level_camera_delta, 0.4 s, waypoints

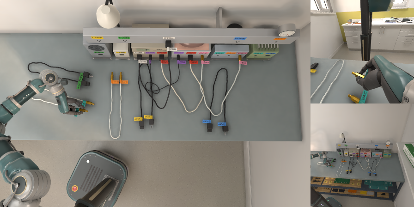R -372 1200 129, 61 77 -16, -18 -7 -98, 2, tips 19 34 124, 16 58 125, 6 45 62, -10 43 56, -22 42 51. Base. Camera 2125, 0 99 13, 100 0 0

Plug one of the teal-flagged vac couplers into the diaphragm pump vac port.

R499428498498496477498t502529486i506471485m500500501r500500500l500500500 B500500500
